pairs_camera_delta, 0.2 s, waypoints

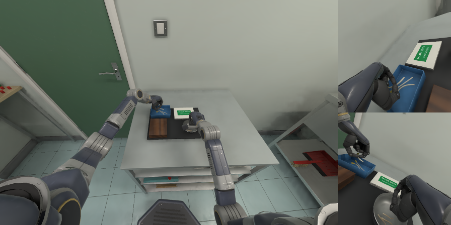R 132 59 720, -18 36 92, 5 -93 37, 0, tips 18 40 106, 20 51 108, 7 44 68, -10 41 61, -22 40 55. L -70 -30 807, 19 67 72, -56 68 -48, 0, tips 18 -38 106, 19 -52 108, 7 -44 66, -10 -42 59, -22 -41 54. Base. Camera 615, 0 -70 -72

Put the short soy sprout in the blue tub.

R: position x=+0 y=+1 z=+0 rotation rx=-0.3 ry=+0.4 rz=+0.2 thumb thumb_x=+0 thumb_y=+2 thumb_z=-1 index index_x=+0 index_y=-2 index_z=-1 middle middle_x=+0 middle_y=+0 middle_z=+0 ring ring_x=+0 ring_y=+0 ring_z=+0 little little_x=+0 little_y=-1 little_z=+2 | L: position x=+0 y=+11 z=+10 grip=+1 thumb thumb_x=+0 thumb_y=-3 thumb_z=-1 index index_x=+0 index_y=+3 index_z=-2 middle middle_x=+0 middle_y=+0 middle_z=+2 ring ring_x=+0 ring_y=+0 ring_z=+0 little little_x=+0 little_y=+0 little_z=+0 | base forward=+0 left=+0 turn_left=+0.0
